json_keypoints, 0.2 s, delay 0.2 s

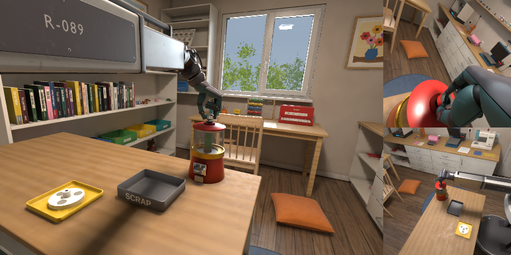R 811 -82 248, 0 0 -100, 53 -85 0, 8, tips 15 28 121, 15 69 123, 6 33 79, -8 30 71, -17 31 62. Base. Camera 82 -236 380, 93 28 -24, 30 -95 4
{"arm": {"points": [811.7, -82.6, 367.6, 803.8, -70.3, 247.6, 818.8, -94.5, 247.5], "thumb": [15.3, 27.9, 121.5], "index": [15.2, 69.3, 123.0], "middle": [6.3, 33.4, 78.9], "ring": [-8.2, 29.6, 71.5], "little": [-16.5, 30.6, 62.3]}, "base": [0.0, 0.0, 0.000]}

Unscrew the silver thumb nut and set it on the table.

{"arm": {"points": [809.6, -83.3, 367.5, 800.2, -82.1, 247.5, 820.0, -84.9, 247.6], "thumb": [16.2, 40.6, 117.3], "index": [17.7, 51.2, 119.1], "middle": [7.1, 31.8, 72.5], "ring": [-8.1, 28.5, 65.1], "little": [-16.5, 30.0, 58.5]}, "base": [0.1, -0.1, 0.000]}
